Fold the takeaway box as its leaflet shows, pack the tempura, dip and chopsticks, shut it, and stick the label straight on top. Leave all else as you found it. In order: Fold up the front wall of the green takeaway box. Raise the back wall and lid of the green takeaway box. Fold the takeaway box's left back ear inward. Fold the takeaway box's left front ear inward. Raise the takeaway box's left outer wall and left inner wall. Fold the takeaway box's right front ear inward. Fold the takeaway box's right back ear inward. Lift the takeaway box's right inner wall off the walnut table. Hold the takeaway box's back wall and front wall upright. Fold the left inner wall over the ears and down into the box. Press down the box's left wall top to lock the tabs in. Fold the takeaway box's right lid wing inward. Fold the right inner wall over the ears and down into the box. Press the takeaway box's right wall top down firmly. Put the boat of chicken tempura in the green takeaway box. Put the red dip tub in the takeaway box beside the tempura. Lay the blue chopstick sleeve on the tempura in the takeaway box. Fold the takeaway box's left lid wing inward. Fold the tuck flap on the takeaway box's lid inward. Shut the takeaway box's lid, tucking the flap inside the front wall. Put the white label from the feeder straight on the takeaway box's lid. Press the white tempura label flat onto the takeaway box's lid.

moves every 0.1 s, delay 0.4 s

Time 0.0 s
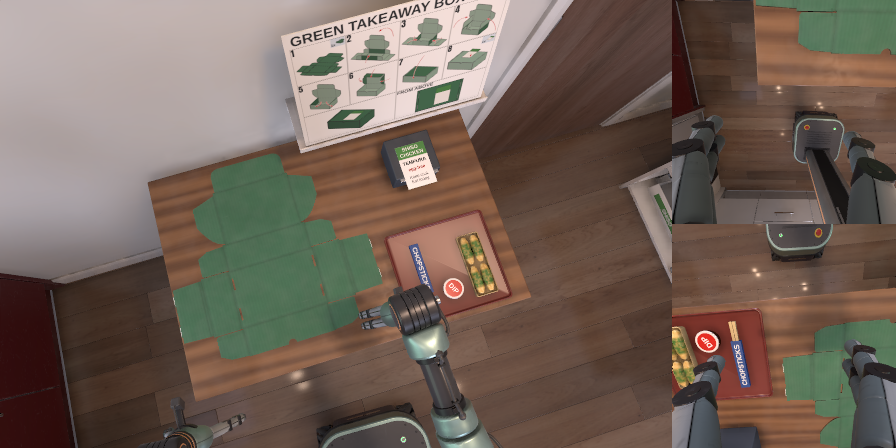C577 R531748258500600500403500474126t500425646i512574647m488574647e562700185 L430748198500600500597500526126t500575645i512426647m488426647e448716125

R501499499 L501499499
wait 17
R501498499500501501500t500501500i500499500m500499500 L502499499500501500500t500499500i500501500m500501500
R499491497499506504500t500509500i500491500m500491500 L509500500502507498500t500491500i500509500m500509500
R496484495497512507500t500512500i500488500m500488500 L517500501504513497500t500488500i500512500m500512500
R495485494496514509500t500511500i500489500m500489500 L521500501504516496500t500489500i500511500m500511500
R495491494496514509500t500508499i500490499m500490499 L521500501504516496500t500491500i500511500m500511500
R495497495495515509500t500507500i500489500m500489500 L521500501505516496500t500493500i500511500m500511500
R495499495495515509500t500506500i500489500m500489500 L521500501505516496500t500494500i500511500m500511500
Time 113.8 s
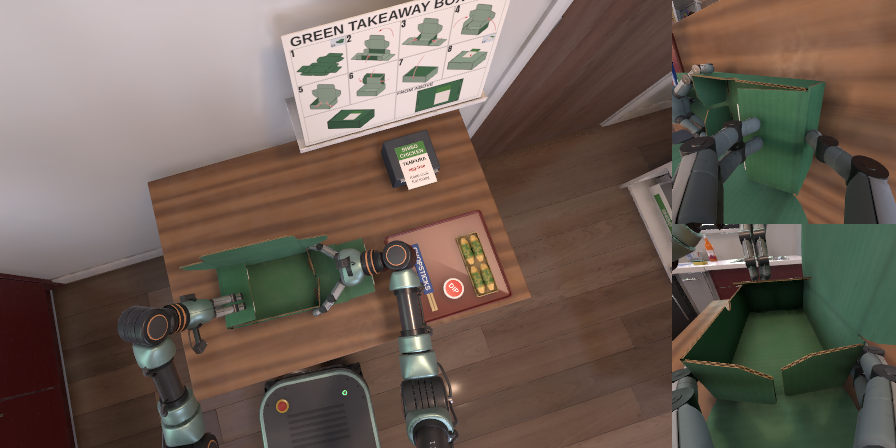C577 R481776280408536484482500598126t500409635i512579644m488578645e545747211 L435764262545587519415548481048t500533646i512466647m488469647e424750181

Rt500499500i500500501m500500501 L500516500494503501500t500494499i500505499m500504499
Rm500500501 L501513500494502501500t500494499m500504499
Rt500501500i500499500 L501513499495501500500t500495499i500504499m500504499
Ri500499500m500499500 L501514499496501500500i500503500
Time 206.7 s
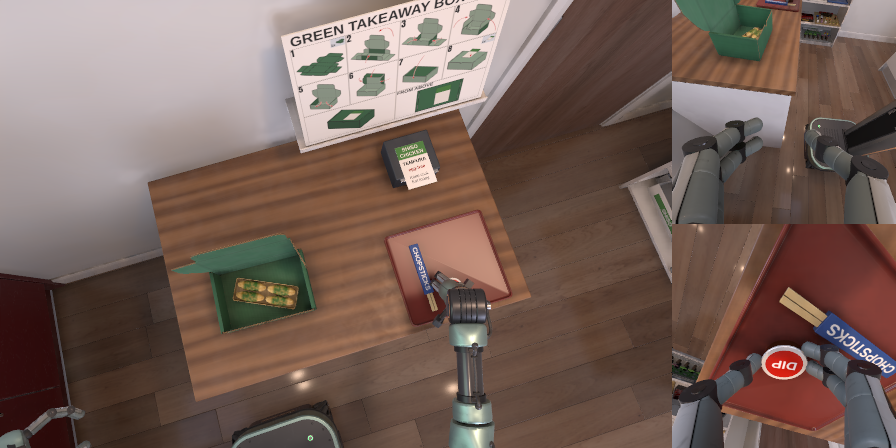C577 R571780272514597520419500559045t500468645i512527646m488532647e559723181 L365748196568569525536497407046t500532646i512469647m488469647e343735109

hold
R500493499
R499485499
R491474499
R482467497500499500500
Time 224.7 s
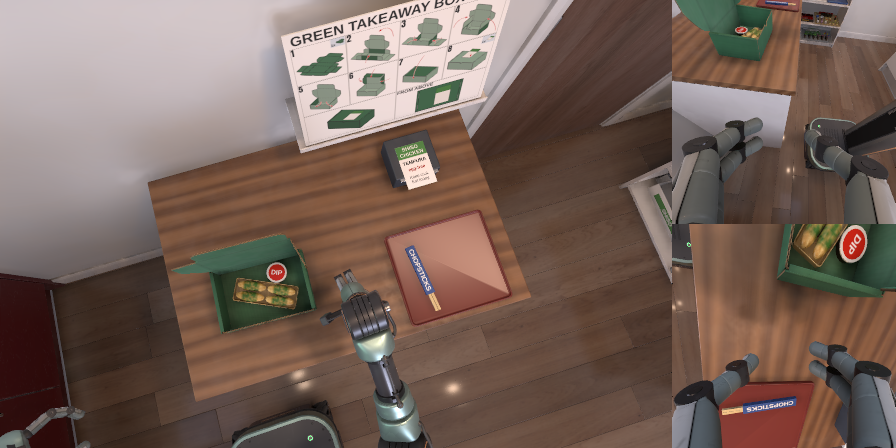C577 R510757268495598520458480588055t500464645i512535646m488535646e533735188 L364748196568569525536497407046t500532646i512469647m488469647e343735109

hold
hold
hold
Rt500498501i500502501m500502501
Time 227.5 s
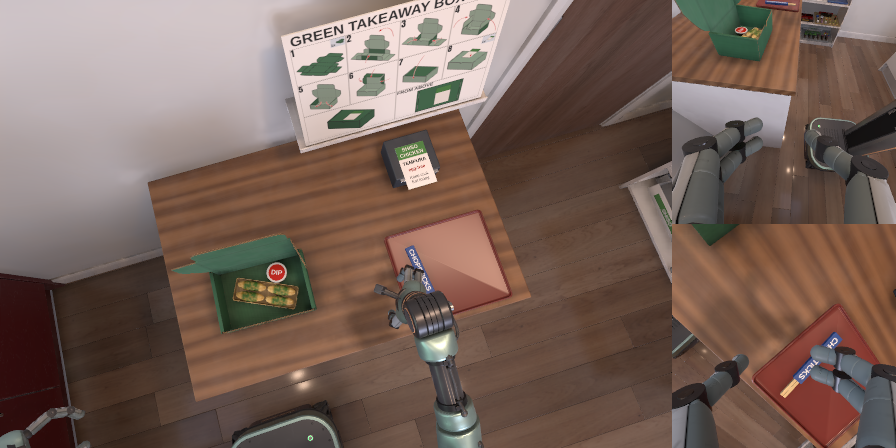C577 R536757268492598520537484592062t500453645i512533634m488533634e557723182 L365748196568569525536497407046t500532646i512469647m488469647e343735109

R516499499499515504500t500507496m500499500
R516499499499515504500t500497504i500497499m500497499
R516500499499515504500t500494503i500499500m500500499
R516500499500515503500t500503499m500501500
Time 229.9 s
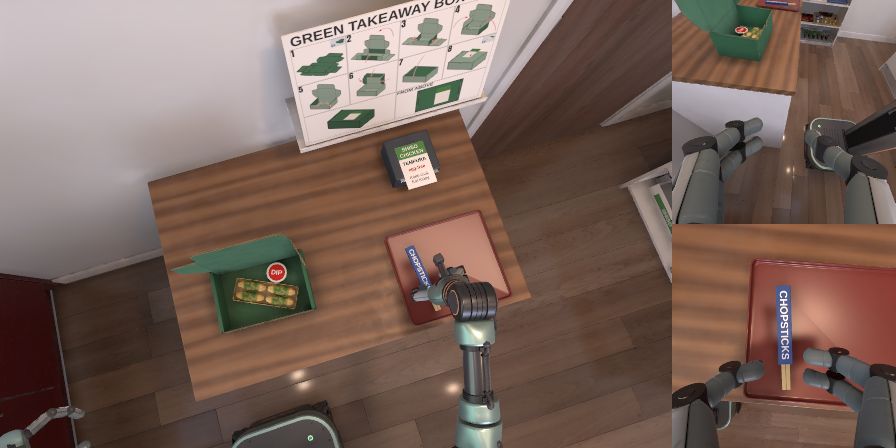C577 R556765276490597522591500541036t500472630i512526630m488526630e561718183 L364748196568569525536497407046t500532646i512469647m488469647e343735109

R495526506502501496500
R495531508502501495500
R496528508
R498524505501501498500
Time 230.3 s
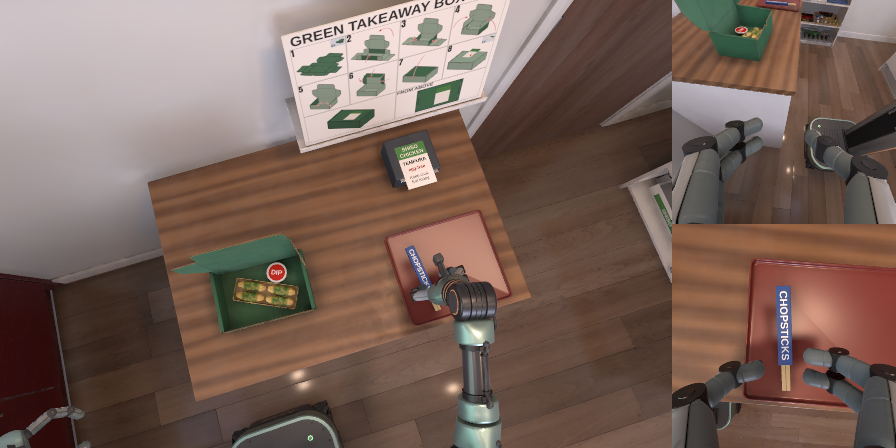C577 R555766276490597522591500541036t500472630i512526630m488526630e561718184 L365748196568569525536497407046t500532646i512469647m488469647e343735109

R499520504
R500511502
R500503500500500500500
hold
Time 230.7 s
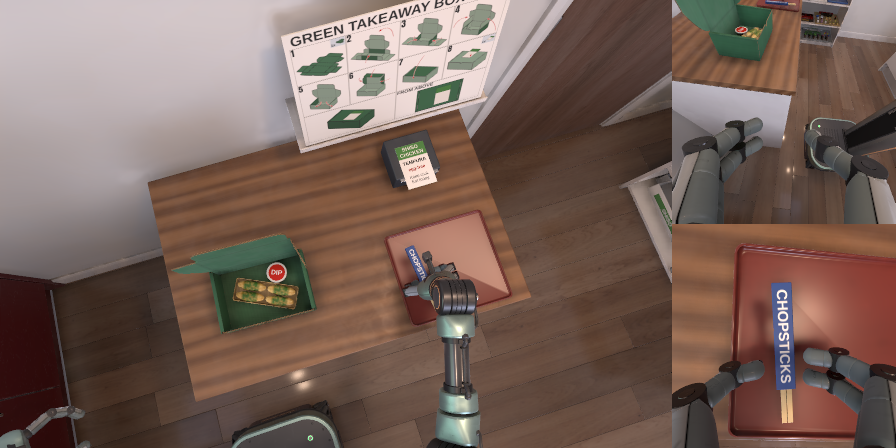C577 R554779280496597524592494540036t500472630i512526630m488526630e554724185 L364748196568569525536497407046t500532646i512469647m488469647e343735109

hold
hold
hold
R500498498
hold
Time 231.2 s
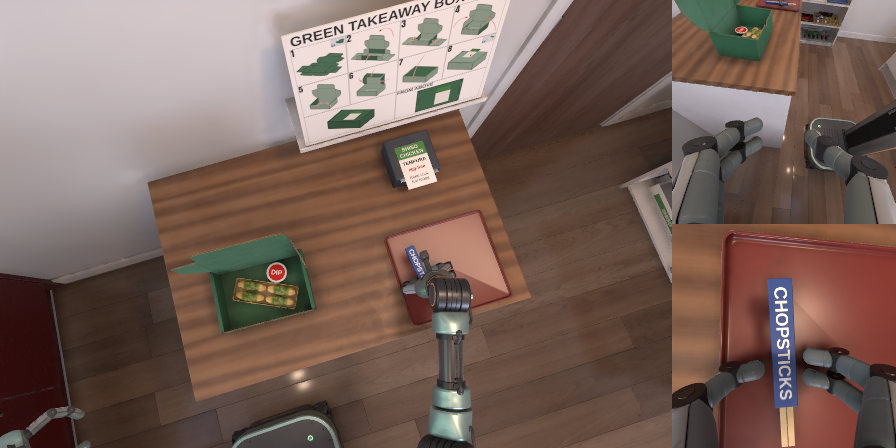C577 R554784281496597524592493540036t500472630i512526630m488526630e550725187 L364748196568569525536497407046t500532646i512469647m488469647e343735109

R501498499
hold
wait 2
R499499499
R499500499
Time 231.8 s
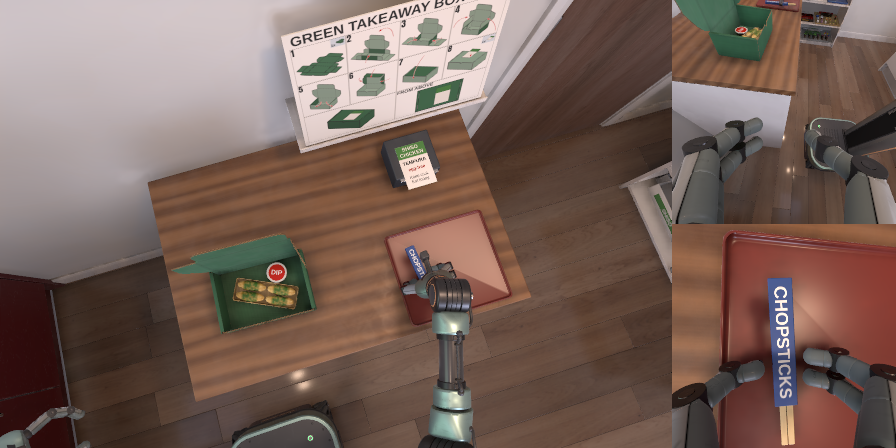C577 R554783281496597524592493539036t500472630i512526630m488526630e550725187 L364748196568569525536497407046t500532646i512469647m488469647e343735109

hold
R500500499t500504500i500496500m500496500
Rt500505500i500495500m500495500
hold
Rt500503499i500495500m500495500
Rt500502499i500495500m500495500
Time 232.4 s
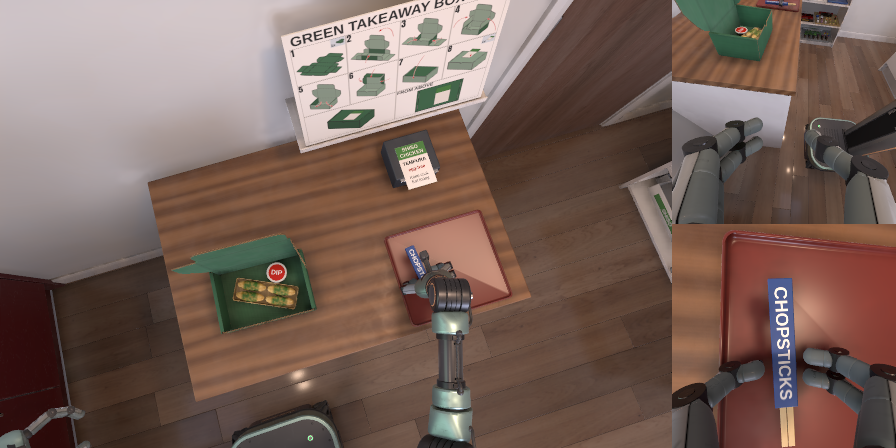C577 R554784281496597525592493539036t500472630i512526630m488526630e550725187 L364748196568569525536497407046t500532646i512469647m488469647e343735109

Rt500502500i500495500m500495500
Rt500503500i500495500m500495500
Rt500503500i500495500m500495500
Rt500499500i500495500m500501500
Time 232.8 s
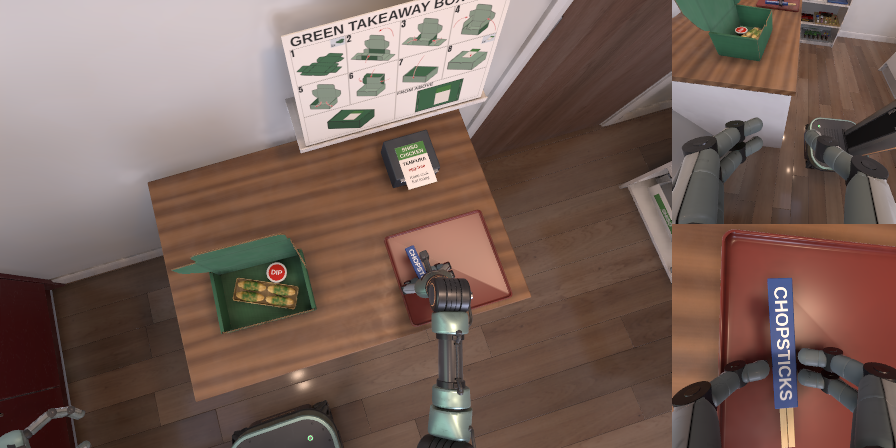C577 R554784281496597525592493539026t500477629i512521630m488520630e550726187 L364748196568569525536497407046t500532646i512469647m488469647e343735109

Ri500495500m500501500
R500500498t500502499i500499499m500498499
Rt500505498i500499499m500496499
Rt500506498i500499498m500496498
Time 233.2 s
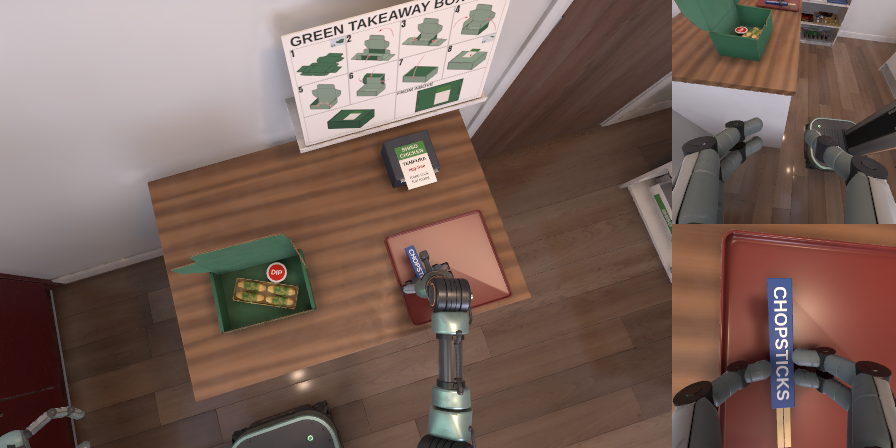C577 R554784281496597525592493540019t500479630i512515631m488516631e550725187 L364748196568569525536497407046t500532646i512469647m488469647e343735109

Ri500497498m500496498
R500500499
Rm500496499
hold
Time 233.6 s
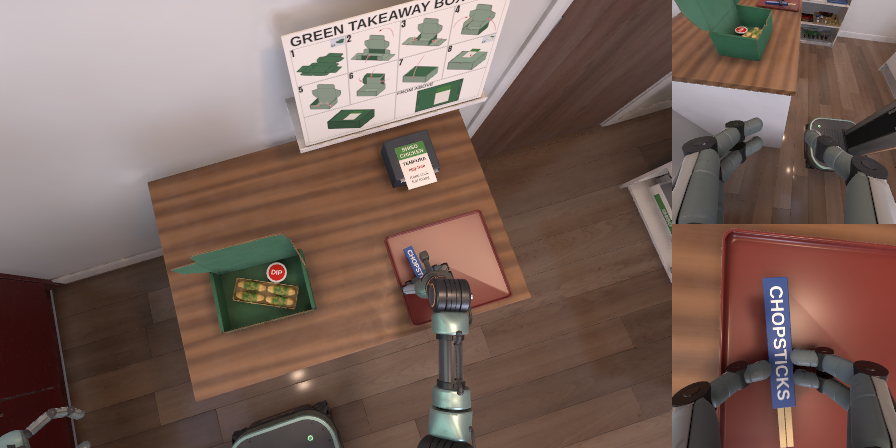C577 R554784281496597525592493539019t500479629i512515631m488516631e550726187 L364748196568569525536497407046t500532646i512469647m488469647e343735109

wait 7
R500496499
R501493499
R501490499
R500488499
R500487499
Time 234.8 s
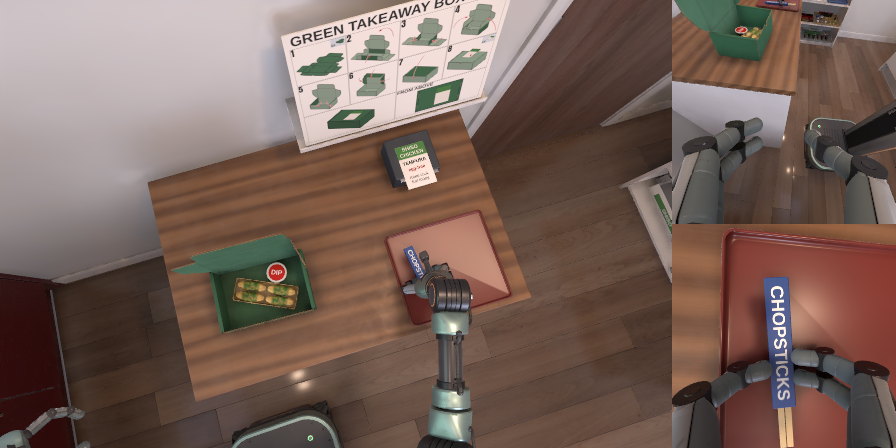C577 R554784281496597524592493539018t500480629i512515631m488516631e550726187 L364748196568569525536497407046t500532646i512469647m488469647e343735109

R500487499
R500490499
hold
hold
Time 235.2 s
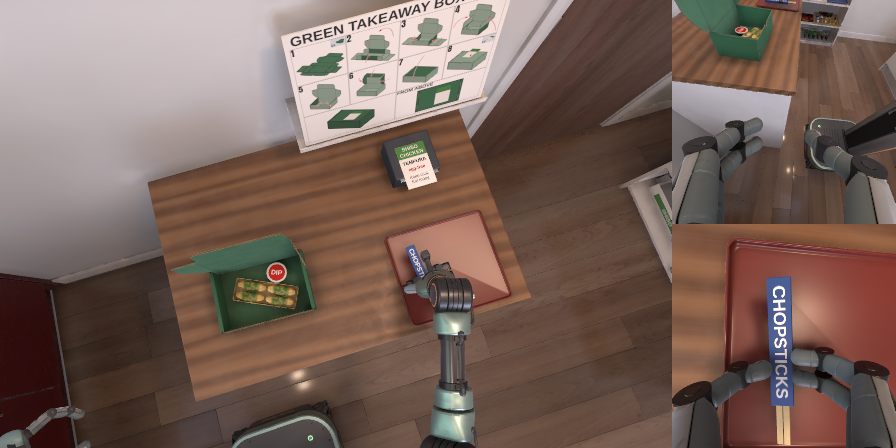C577 R554781281496597525592493540018t500480630i512515630m488515631e551725186 L365748196568569525536497407046t500532646i512469647m488469647e343735109

hold
R489488495500495500500
R478478490500490500500
R470476488500488500500
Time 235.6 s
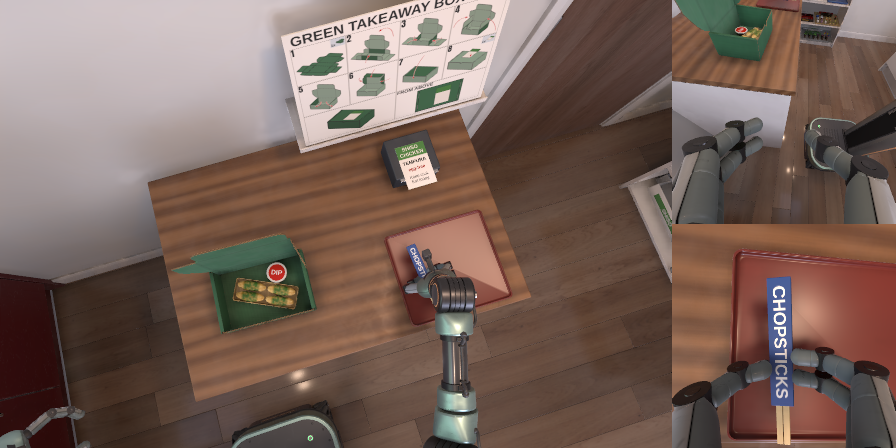C577 R554777281496597525592493539018t500480630i512515630m488515631e552724186 L364748196568569525536497407046t500532646i512469647m488469647e343735109

R466480488500487500500
R460482488500485501500
R458485489500485501500
R457486489500485500500
